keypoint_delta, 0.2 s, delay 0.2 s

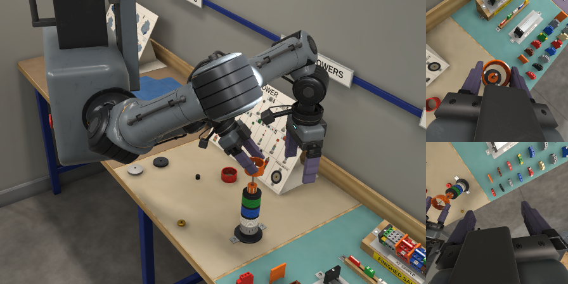R 222 732 1017, 0 100 0, 27 0 -96, 94. L 145 889 1238, 64 73 -23, -35 0 -94, 54. Base. Camera 1160, 2 55 83, 100 -3 0

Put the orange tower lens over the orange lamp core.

R500500500 L499564500502500504499500495 B500500500
